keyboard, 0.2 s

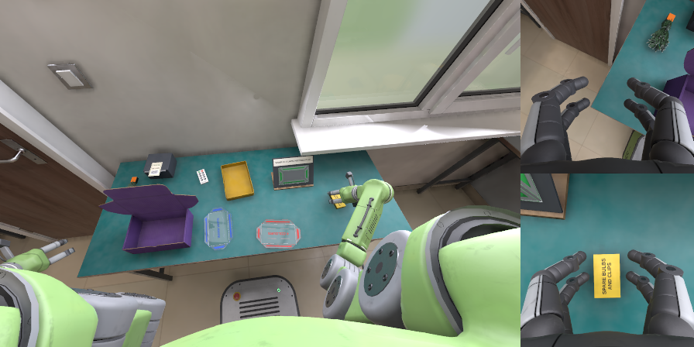R 365 778 409, -11 90 42, 97 0 25, 59, tips 18 -37 147, 18 38 147, -18 38 147, -18 -37 147. L -673 648 128, -31 82 49, 84 0 54, 55, tips 18 36 146, 18 -35 146, -18 -35 146, -18 35 146. Base. Camera 812, 0 83 56, 100 0 0

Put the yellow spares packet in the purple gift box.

R> a1 f5
